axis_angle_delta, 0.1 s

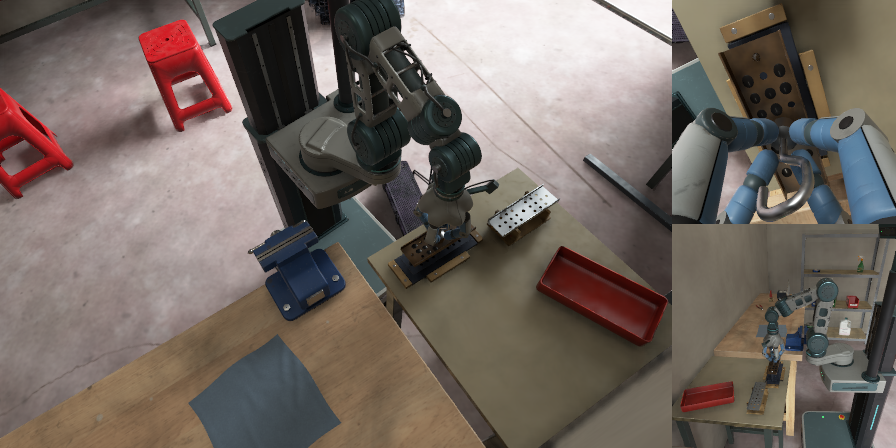R 447 52 975, 0 0 -100, 36 -93 0, 21, tips 0 -20 157, 20 0 157, 0 20 157, -20 0 157. Base. Camera 777 -375 1874, -47 24 -85, 58 81 -10

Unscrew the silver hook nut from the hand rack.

position: 0.0 0.1 0.0; rotation: 0.00 0.00 -1.00 28.0; gripper: 2.0; thumb: 0.0 0.2 0.0; index: -0.2 0.0 0.0; middle: 0.0 -0.2 0.0; ring: 0.2 0.0 0.0
